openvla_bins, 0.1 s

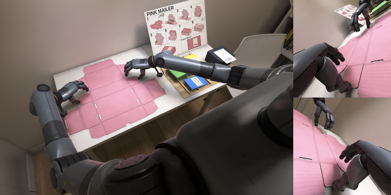R -80 -128 941, -41 49 77, -91 -32 -27, 61, tips 14 5 123, 27 82 125, 6 83 125, -16 83 121. L -341 -13 860, 18 23 96, -41 90 -13, 59, tips 14 -8 124, 27 -83 124, 6 -83 125, -16 -83 121. Base. Camera 1501, 0 -59 -81

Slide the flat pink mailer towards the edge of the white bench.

128 128 128 128 128 128 123 128 129 128 128 128 128 128 128 128 128 128 128 129 127 129 128 128 128 118 128 128 128 128 128 128 128 128 128 128 128 128 128 128 128
